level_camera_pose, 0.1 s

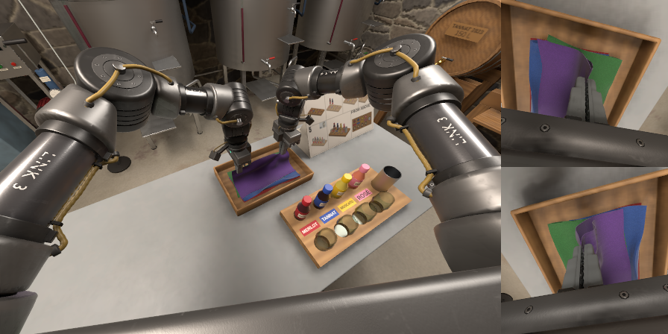R 130 533 523, 0 100 0, 48 0 -88, 2. L -44 534 428, 0 100 0, -48 0 88, 2. Base. Camera 618, 0 77 63, 100 0 0
R532633381500600500548500412002 L489633357500600500452500588002 B500500500

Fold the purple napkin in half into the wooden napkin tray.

R531636383500600500548500412000 L488636359500600500452500588001
